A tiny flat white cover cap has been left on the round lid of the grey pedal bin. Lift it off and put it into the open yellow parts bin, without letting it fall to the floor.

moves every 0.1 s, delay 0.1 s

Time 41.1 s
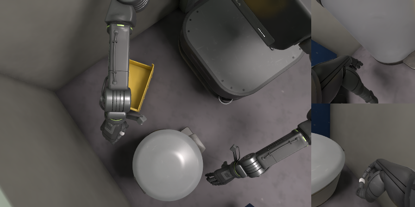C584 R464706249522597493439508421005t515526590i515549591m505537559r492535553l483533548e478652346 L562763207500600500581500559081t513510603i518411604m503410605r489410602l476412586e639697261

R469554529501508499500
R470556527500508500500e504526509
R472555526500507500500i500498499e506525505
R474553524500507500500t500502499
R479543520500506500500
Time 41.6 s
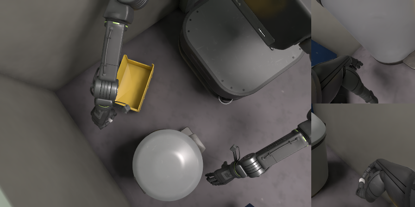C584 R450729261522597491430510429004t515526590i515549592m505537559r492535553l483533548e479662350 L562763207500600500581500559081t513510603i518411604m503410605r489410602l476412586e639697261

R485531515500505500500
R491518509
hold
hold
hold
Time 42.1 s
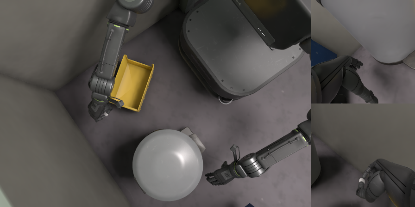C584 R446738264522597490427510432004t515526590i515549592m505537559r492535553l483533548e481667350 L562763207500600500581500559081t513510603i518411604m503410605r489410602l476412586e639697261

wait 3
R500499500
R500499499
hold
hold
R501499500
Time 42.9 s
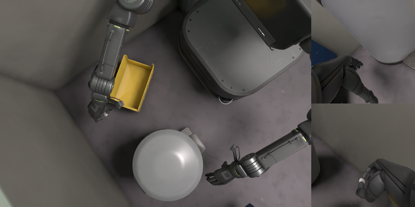C584 R446738264522597490427510432004t515526590i515549592m505537559r492535553l483533548e481667349 L562763207500600500581500559081t513510603i518411604m503410605r489410602l476412586e639697261

hold
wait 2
Re503507501
Re506514502
Re510521503
Re512524502
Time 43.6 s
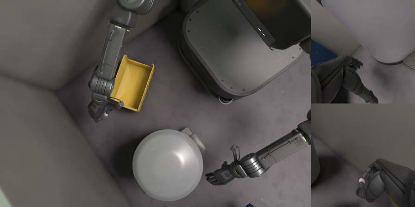C584 R446737264522597490427510432004t515526590i515549592m505537559r492535553l483533548e482670350 L562763207500600500581500559081t513510603i518411604m503410605r489410602l476412586e639697261

Re514525500
Re516524498
Re517522496
Re519521494
Re520519491
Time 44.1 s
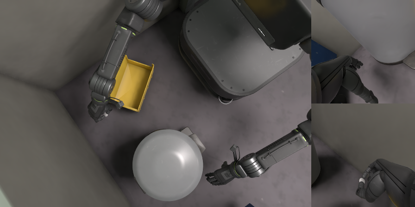C584 R446737264522597490428510432004t515526590i515549592m505537559r492535553l483533548e488679349 L562763207500600500581500559081t513510603i518411604m503410605r489410602l476412586e639697261

Re521518489
Re519514490
hold
hold
hold
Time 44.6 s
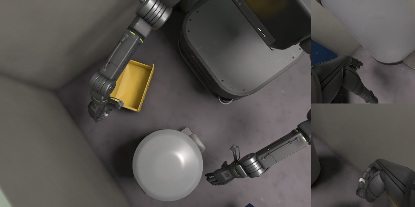C584 R446737264522597490428510432004t515526590i515549591m505537559r492535553l483533548e494684346 L562763207500600500581500559081t513510603i518411604m503410605r489410602l476412586e639697261

hold
hold
R501500501
R504504504500500499500
R512515511500501498500
R522528521500503496500e517529520
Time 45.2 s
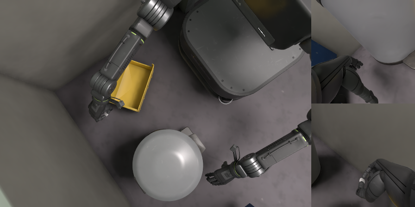C584 R447739265523597490427510432004t515526590i515549591m505537559r492535553l483533548e495685347 L562763207500600500581500559081t513510603i518411604m503410605r489410602l476412586e639697261

R533541534500505495500e528543532
R540549547500507494500e539551544
R544550560500509494500e546552554
R545546569501511495500e552547560
R543538572502511496500e553539560
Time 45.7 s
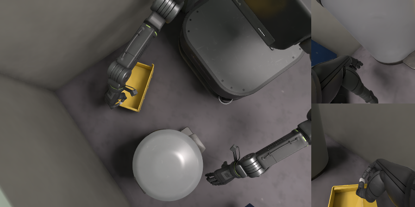C584 R462756283528595488422516439004t515526590i515549591m505537559r492535553l483533548e509704365 L562763207500600500581500559081t513510603i518411604m503410605r489410602l476412586e639697261

R538529568503511498500e549528554
R530520557503509498500e540519544
R520511539503506499500e527510529
R511505522
hold
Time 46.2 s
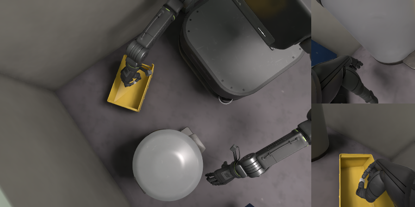C584 R473764303529595488416519449004t515526590i515549591m505537559r492535553l483533548e524712381 L562763207500600500581500559081t513510603i518411604m503410605r489410602l476412586e639697261

hold
hold
hold
R500508500e495499502
R500519500e491498503
R500536500e486496502
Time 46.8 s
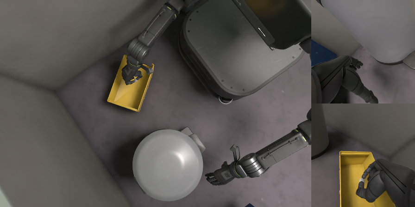C584 R473767304529595489416520449004t515526590i515549591m505537559r492535553l483533548e523712382 L562763207500600500581500559081t513510603i518411604m503410605r489410602l476412586e639697261

R500549500e485495496
R499558501
R500562501
R500560501
R501554500
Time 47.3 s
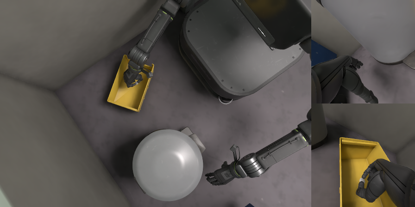C584 R473788304530595488416520449004t515526590i515549591m505537559r492535553l483533548e518710377 L562763207500600500581500559081t513510603i518411604m503410605r489410602l476412586e639697261

R501542500
R501529500
R500517501
R500509501
hold
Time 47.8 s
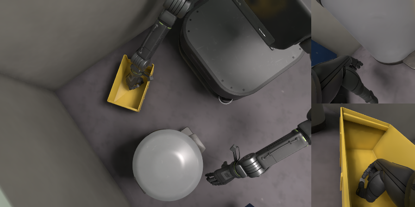C584 R473800304529595488416520449004t515526590i515548591m505537559r492535553l483533548e516707367 L562763207500600500581500559081t513510603i518411604m503410605r489410602l476412586e639697261

R500502500
hold
hold
hold
hold
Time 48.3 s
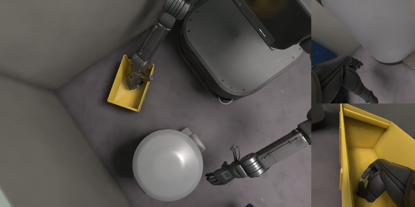C584 R473801304529595488416520449004t515526590i515548591m505537559r492535553l483533548e515707366 L562763207500600500581500559081t513510603i518411604m503410605r489410602l476412586e639697261

hold
Rt500501500i500499500
hold
Rt500499500i500501500
Rt500498500i500502500
Rt500497500i500503500
Rt500496500i499506500
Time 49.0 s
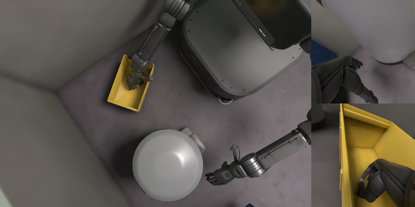C584 R473801304529595488416520449006t515525590i515550592m505537559r492535553l483533548e515707366 L562763207500600500581500559081t513510603i518411604m503410605r489410602l476412586e639697261

Ri499506500m500500502r500500501l500500501
Rt500499500
R500498500m500500502r500500502l500500502
R500492500
R500483500m500500501r500499501
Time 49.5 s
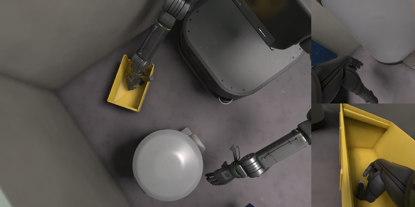C584 R473800304529595488416520449011t515523590i514556592m505537562r492534555l482533550e516707366 L562763207500600500581500559081t513510603i518411604m503410605r489410602l476412586e639697261

R500468500
R500452501
R500440501e505506541
R500433501e501502538
R501432500e497499532
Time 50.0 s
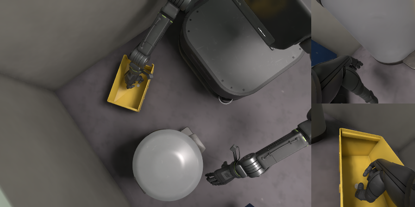C584 R473783304529595488416519450011t515523590i514556592m505537562r492534555l482533550e518710380 L562763207500600500581500559081t513510603i518411604m503410605r489410602l476412586e639697261

R502435500
R501447500
R501461500
R500477500
hold
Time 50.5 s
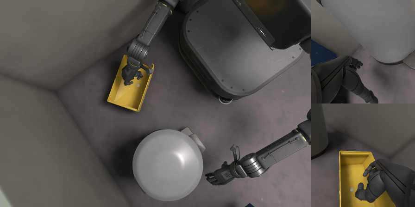C584 R473763304529595488416519449011t515523590i514556592m505537562r492534555l482533550e517710387 L562763207500600500581500559081t513510603i518411604m503410605r489410602l476412586e639697261

hold
hold
hold
hold
hold
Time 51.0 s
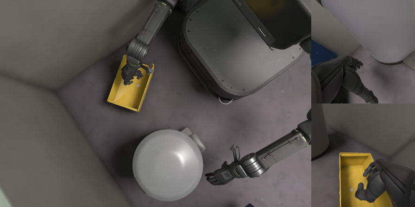C584 R473762304529595488416520449011t515523590i514556592m505537562r492534555l482533550e517710387 L562763207500600500581500559081t513510603i518411604m503410605r489410602l476412586e639697261

hold
hold
hold
hold
hold
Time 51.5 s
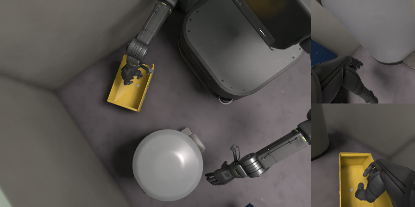C584 R473762304529595488416520449011t515523590i514556592m505537562r492534555l482533550e517710387 L562763207500600500581500559081t513510603i518411604m503410605r489410602l476412586e639697261

done
